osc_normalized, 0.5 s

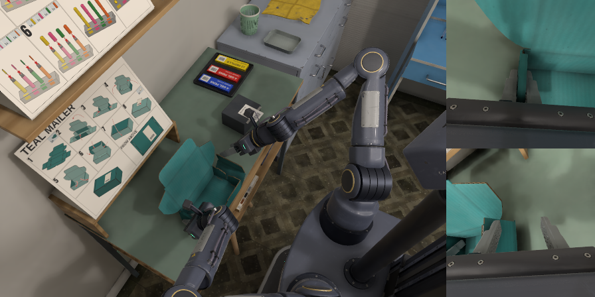R 503 -170 948, 69 28 -67, -5 -91 -42, 62. L 515 98 874, 65 -2 -76, -3 -100 0, 9. Base. Camera 167 392 1928, 30 -47 -83, -87 -49 -4

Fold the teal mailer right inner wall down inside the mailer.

[0.018, 0.387, -0.182, -0.004, 0.003, 0.002, -0.02, 0.000, 0.000, 0.000, 0.000, 0.000, 0.000, 0.88, 0.000, 0.000, 0.000]
